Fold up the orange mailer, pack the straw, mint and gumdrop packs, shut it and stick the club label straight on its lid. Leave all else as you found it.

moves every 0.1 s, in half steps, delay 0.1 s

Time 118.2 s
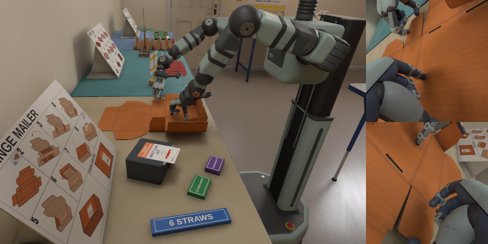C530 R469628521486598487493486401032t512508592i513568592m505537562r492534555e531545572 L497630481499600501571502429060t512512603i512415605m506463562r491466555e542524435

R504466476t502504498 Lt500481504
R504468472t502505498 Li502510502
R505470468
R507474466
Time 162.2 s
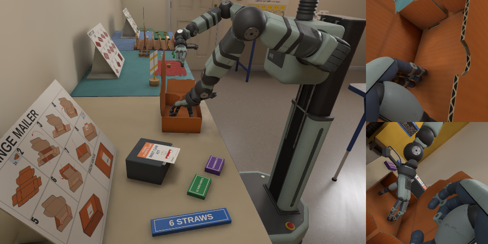C530 R498588533501588453502453412019t513517590i514561590m505536562r492534554e554529603 L502630479497600501576503435081t512512603i518411604m503409605r489410602e544525427

Rt500498500m500500501r500500501 Lt503487504
hold
R500500500
Rt500500501i500500501 Lt502487503
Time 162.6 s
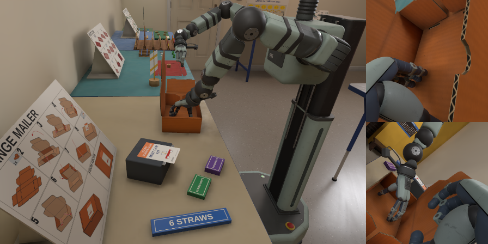C530 R498588533501588453502453412023t513515590i513564591m505536563r492534555e554529603 L502630478497600501576503435081t513511603i518411604m503409605r489410602e543525427

Rt501498505i500504506m500500505r500499502 Lm500508502
Rt501490511i501512512m499506522r500499516
Rt500481512i502520511m498527537r499513537
Rt500480508i504518506m498547535r498540543
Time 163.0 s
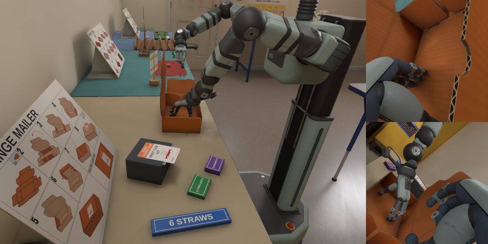C530 R498588533501588453502453412043t514505601i514578604m504543587r491533575e554529603 L502630478497600501576503435081t513511603i518411604m503409605r489410602e544524427

Rt500485502i504510501m499542519r498551529
Rt499493499i503504499m500528504r499539509 Lt502486504
Rt499497499i501501500m500512499r500521499
Rr500510498 Lm500509502
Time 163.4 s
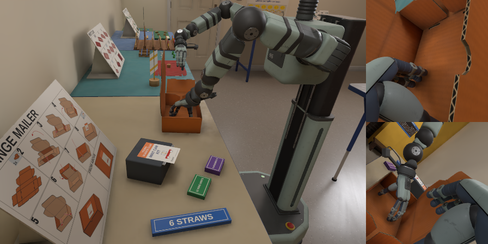C530 R498588533501588453502453412081t513490603i518588605m503587605r489585603e554529603 L502630478497600501576503435081t513511603i518411604m503410605r489410602e543525427

Rm500502500
hold
Rr500501500
hold
R500502502t500502501i500498501m500498500r500498500
R499506516
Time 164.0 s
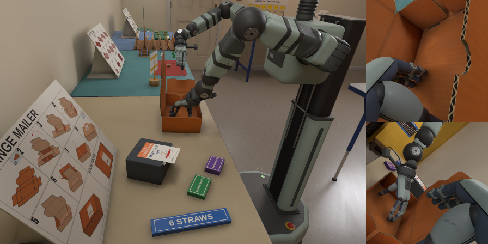C530 R498588533501588453502453412081t513490603i518589604m503589605r489589602e554529603 L502630478497600501576503435081t513511603i518411604m503410605r489410602e543525427

R500508528498500500500t500504501
R501510532t500504501i500498500r500497500 Lm500510502
R501510532498500500500t500512502i500495501m500497500r500495500
R499510534t500503500i500499500m500498500r500499500 Lm500510501
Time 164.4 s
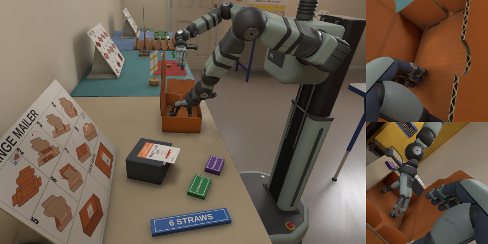C530 R498590540500588452502452412077t513496605i518584605m503587605r490585602e556530605 L502630479497600501576503435081t513511603i518411604m503410605r489410602e543525427

R499510534498500500500t500503500i500497500m500495500r500497500
R499510532i500496500m500495500r500496500
R501512530t500503500i500495500m500495500r500495500 Lm500510502
R502516528498500500500i500496500m500495500r500495500 Lt502486504
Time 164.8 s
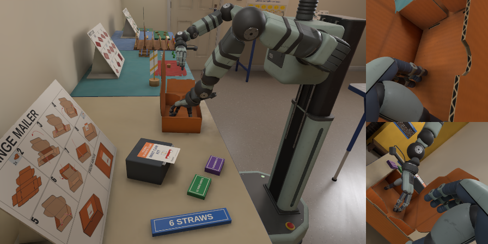C530 R498592547500587451502451413068t513500605i518580606m503581605r490581602e558532607 L502630479497600501576503435081t513511603i518411604m503410605r489410602e543525427

R500522526496500500500t500507500i500496500m500498500r500495500
R500530522496500500500t500498500i500501500r500499500
R501540514496500500500t500500499i500498500m500497500r500498500 Lm500511502
R500554504494500499500t500502499i500496500m500495500r500495500 Lt502486503
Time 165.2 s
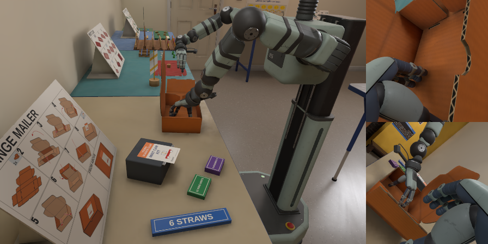C530 R498599552501586448501448414064t513502605i518578606m503578605r490577602e557538607 L502630479497600501576503435081t513511603i518411604m503410605r489410602e543525427

R501564494492500499500t500503500m500495500
R502572482492500499500t500505500i500496500m500495500r500495500 Lm500511503
R501562468494500499500t500505500i500496500m500495500r500496500
R501530444496500500500i500496500m500495500
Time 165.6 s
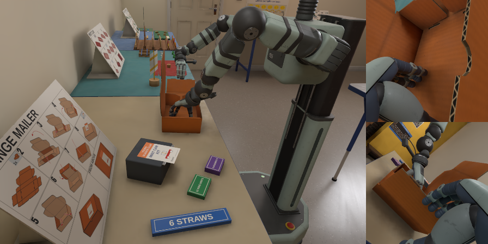C530 R498613549501582443501443418052t513507604i518572605m503572605r490571602e553549604 L502630479497600501576503435081t513511603i518411604m503410605r489410602e544524427

R500496428t500506500i500497500m500498500 Lm500511502
R502472428t501519498i500489499m500494499
R502464434t502529494i500484498m500491499
R502466436t499495500i500502500m500501500
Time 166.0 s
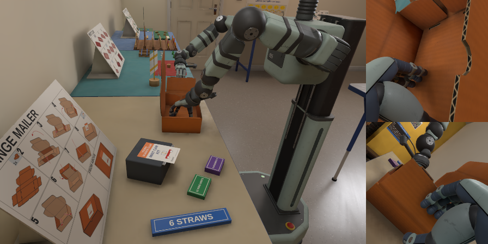C530 R498609534501582443501443418024t514525603i518560605m503564604r490569602e550545602 L502630479497600501576503435081t513511603i518411604m503410605r489410602e544524427

R502472434t499485502m500505501e487486489 Lt502485504
R502484434m500507501e485496485
R502494434e482502480 Lm500511502
R502504436502500500500m500503500
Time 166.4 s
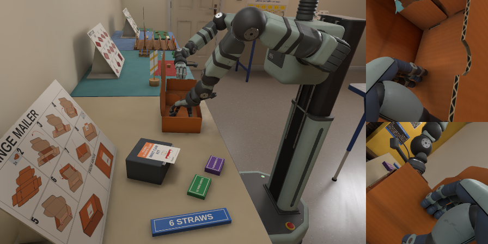C530 R499605520501582443501443418045t513511605i518568605m503569605r490569602e547544598 L502630479497600502576503435081t513510603i518411604m503410605r489410602e544525427

R501514442506500503500m500501500
R500528454510500503500t500498500i500503500m500501500r500502500
R501536466516500505500i500504500
R502534478523502512500t500497500i500505500m500502500r500502500
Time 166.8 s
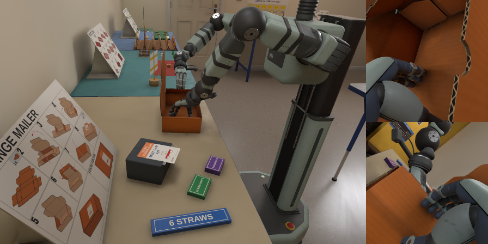C530 R499610511499586449503449414048t513509605i518570605m503570605r490571602e542543592 L502630479497600502576503435081t513510603i518411604m503410605r489410602e543525427

R503528486529502517500t500499500i500501500m500501500r500499500
R501522492529502517500i500499500r500499500 Lt502486503m500512501
R501520492529504515500t500502500i500498500m500499501r500498500
R499520494529504515500t500504499i500498500m500499500r500499500
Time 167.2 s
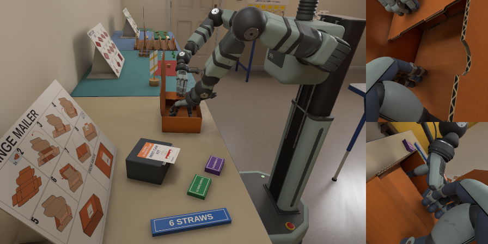C530 R499615509488594467505468406050t513508605i518571605m503571605r490570602e540536588 L502630479497600501576503435081t513511603i518411604m503410605r489410602e543525427

R497520494529504515500t500507499i500496500m500498500r500496500
R495522492529506517500t500507500i500495500m500497500r500495500
R495524494527506516500t500506500i500495500m500496500r500495500
R494524497523506514500t500505500i500495500m500496500r500495500
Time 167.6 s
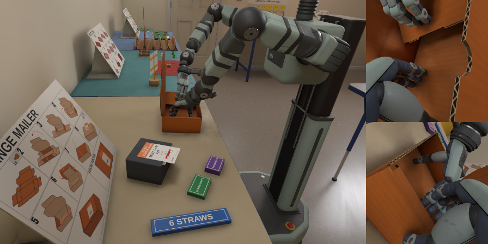C530 R497620509476596488504488401040t513515604i518567605m503567605r490565602e537530582 L502630479497600501576503435081t513511603i518411604m503410605r489410602e543524428

R494524499519504514500t500506499i500496500m500496500r500496500 Lm500511502
R496524500517504514500i500496500m500497500r500496500
R496522500513504511500t500506499i500495500m500497500r500497500
Rt501507499i500494499m500497499r500497500
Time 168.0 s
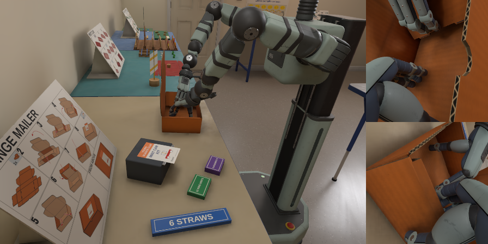C530 R496625509467594500501501400032t513518604i518564605m503563605r490560602e535529577 L502630479497600501576503435081t513511603i518411604m503411605r489410602e543524428

R500506502500500502500t501508499i500494499m500497499
R500502504t501510498i500495499m500497499r500498500
R500502504498500500500t501510498i500494499m500497500r500498500 Lt502485504
R500502502498498500500t501510498i500493499m500497500r500498500e503510512
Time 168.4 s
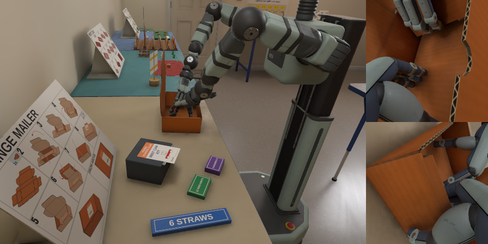C530 R496625510466594500501501400024t513523603i518560605m504560604r490557602e535530578 L502630479497600501576503435081t513511603i518411604m503411605r489410602e544524428

R500502502498498500500t501510498i500492499m500496500r500498500e503510512 Lm501511503
R500502502496500500500t501511498i499492499r500498500e501506506
R500502502496498500500t502512497i499490498m500495499r500497500e501506506
R500500504492496499500t502514496i499489497m500494498r500497500 Lm500511502
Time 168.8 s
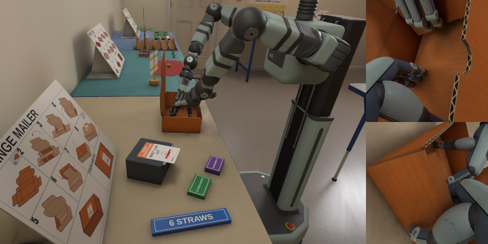C530 R496626511466594498502498400020t512525603i517558605m503558605r490556602e536531580 L502630478497600502576503435081t513509604i518411604m504410606r489410602e544524427

R499500506488496499500t502515495i500489497m500494498r500496499 Lt501487503
R499498508486496499500t502515495i500489497m500494498r500496498
R499498508486496499500t503515495i500488497m500493498r500495498
R499498506488496499500t503515495i500487497 Lt501487503
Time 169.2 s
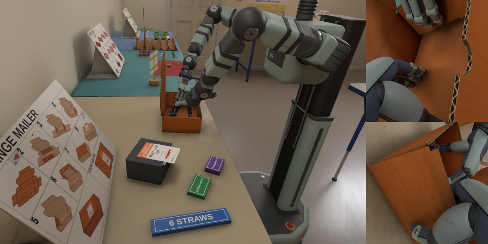C530 R496625512467593488506489401016t512528603i517557605m503557605r489555602e537534584 L502630478497600502576503435081t513510603i518411604m504411606r489410602e544524427

R499496506488496501500t503516495i500486496m500492498
R499494506486496501500t503517494i499485495m501491497
R499494506488496501500t503518493i499484495m501490497 Lm499510501
R500494504492498499500t503519492i499483494m501489496r501495498
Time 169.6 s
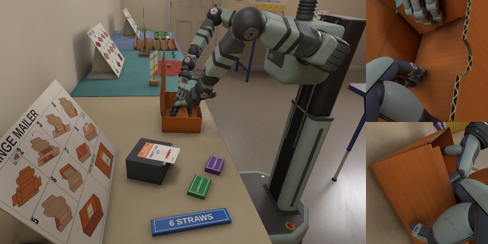C530 R496625512467592479509481402014t513529603i517556605m504556605r489555602e539537587 L502630479497600502576503435081t513510603i518411604m504411606r489410602e544524427

Rt503520492i500482494
Rt503521491m500489495r501495498
Rt503522490i499482493m500488495
Rt503523490i498481493m500488495 Lt500487503
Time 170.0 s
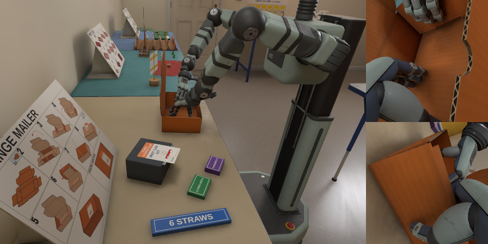C530 R496625512468592477509479403013t513530603i518555605m504555605r490554602e539537587 L502630479497600502576503435081t513510603i518411604m504411605r489410602e543524427

Rt503524489
Rt503525488i499480492m500487494
hold
R498496500502502504500t504527487i500479492m501486494r500495499
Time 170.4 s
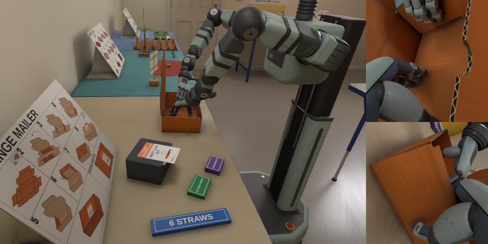C530 R496625512468592477510479403011t512531603i516554605m503554605r490554602e539537587 L502630479497600502576503435081t513510603i518411604m503411605r489410602e543524428

R496496498505504510500t505527486i501478491m501486493 Lm500509502
R494498497509506513500t505528485m501486493r500495498
R494500495509506513500r500494498
R492500495509506513500t504521490i503484494m500489495r500496499 L507522493t501488503
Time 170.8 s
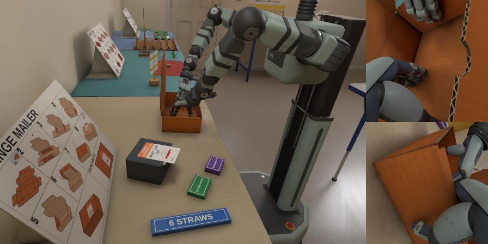C530 R496626512460590484508486401008t512532603i514552604m504552605r489552601e539536586 L502630479497600501576503435081t512510603i518411604m503410605r489410602e543524428

R492502495511506513500t503514495i503488496m500492496r500498499
R492504495511506513500t501507498i501495499m500497499r500499500
R490506495511506513500t499501500i498500500m501500500r500501500
R490512495509506511500t499501499i498501500m500501500 Lt502489503
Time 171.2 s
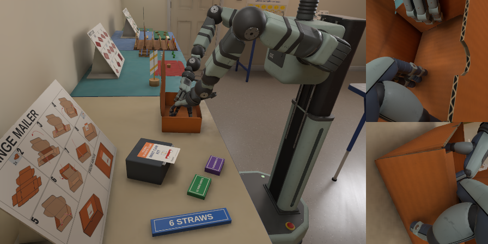C530 R495626512452587492505494400010t513529603i516553605m504552605r489552602e538534584 L502630479497600501576503435081t512509604i518411604m503410605r489410602e543525428

R492520497505504508500t499502499i499499500m500499500
R498524498503502506500i499499500m500499500 Lt502490503
R500526500506502505500t500503499i499499499m500500499r500501500
R502526502r501500500
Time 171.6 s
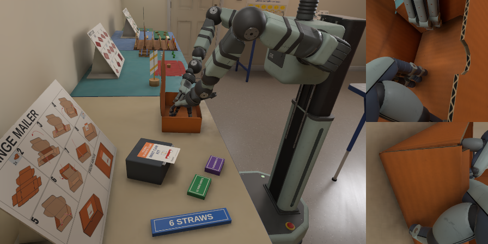C530 R494627511448585496503497400014t512527604i515553605m504553605r489553602e536535582 L502630479497600501576503435081t512509603i518411604m503410605r489410602e543525427

R502526502i499501499m500501500r500501500
R502518500505502494500t500503499i499502500m500502501r500502500 Lt502491502
R504508498507502487500t501504498i499501500 Lm501511502
R505498494508502481500t501499499i500503500m500504500r500504500
